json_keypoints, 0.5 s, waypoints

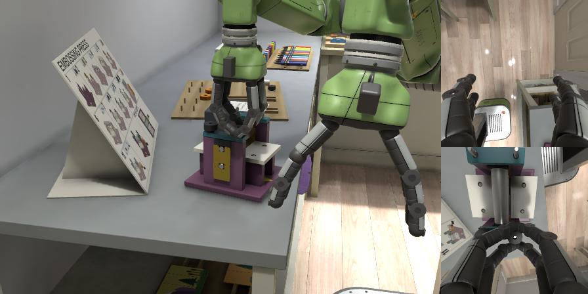R 427 302 936, 0 0 -100, -98 20 0, 0, tips 20 -2 145, 18 6 146, -18 6 148, -18 -2 144. L 246 629 969, 8 23 -97, 100 -7 7, 126, tips 18 74 147, 18 -74 147, -18 -74 147, -18 74 147. Base. Camera 276 1134 1229, 20 -91 -36, -98 -22 0
{"right": {"points": [426.7, 301.7, 1056.2, 436.5, 299.7, 936.2, 416.9, 303.7, 936.2], "thumb": [19.7, -2.5, 145.1], "index": [18.4, 6.1, 146.3], "middle": [-18.4, 6.3, 147.8], "ring": [-18.4, -1.6, 144.0]}, "left": {"points": [235.8, 601.1, 1085.3, 318.7, 623.7, 974.1, 173.3, 634.1, 963.9], "thumb": [18.4, 74.0, 146.6], "index": [18.4, -74.1, 146.5], "middle": [-18.4, -74.1, 146.5], "ring": [-18.4, 74.1, 146.5]}, "base": [0.0, 0.0, 0.000]}

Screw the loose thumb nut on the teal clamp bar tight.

{"right": {"points": [425.7, 302.6, 1056.9, 428.6, 292.8, 937.0, 422.8, 311.9, 936.9], "thumb": [18.5, 25.4, 125.7], "index": [18.4, -35.6, 112.9], "middle": [-18.4, -37.5, 111.7], "ring": [-18.4, 35.9, 114.4]}, "left": {"points": [235.5, 601.0, 1085.4, 318.3, 623.6, 974.2, 173.0, 634.0, 964.0]}}
